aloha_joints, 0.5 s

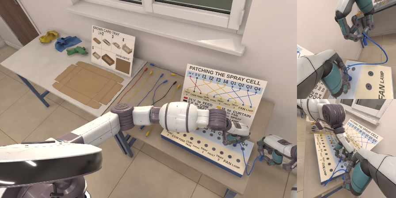R joints 53 59 -14 96 89 -79 -28, 673 -433 151, -14 11 -98, 71 70 -2, 0, tips 24 45 134, 28 65 136, 9 55 79. L joints 89 3 -75 80 44 -62 30, 727 -310 73, -4 -4 -100, -71 71 0, 0, tips 24 -45 133, 28 -67 135, 9 -55 78. Torso joints 423. Base. Camera 165 -299 1084, 46 43 -78, 54 -83 -14
[1.559, 0.054, -1.307, 1.395, 0.775, -1.083, 0.522, 0.00, 0.024, -0.045, 0.133, 0.028, -0.067, 0.135, 0.009, -0.055, 0.078, 0.919, 1.031, -0.241, 1.673, 1.548, -1.373, -0.481, 0.00, 0.024, 0.045, 0.134, 0.028, 0.065, 0.136, 0.009, 0.055, 0.079, 0.423, 0.000, 0.000, 0.000]

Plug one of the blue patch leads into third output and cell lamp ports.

[1.557, 0.053, -1.308, 1.394, 0.771, -1.089, 0.523, 0.00, 0.024, -0.051, 0.132, 0.028, -0.063, 0.134, 0.009, -0.055, 0.078, 0.921, 1.030, -0.241, 1.672, 1.549, -1.374, -0.482, 0.00, 0.025, 0.052, 0.131, 0.029, 0.059, 0.132, 0.009, 0.055, 0.079, 0.423, 0.000, 0.000, 0.000]
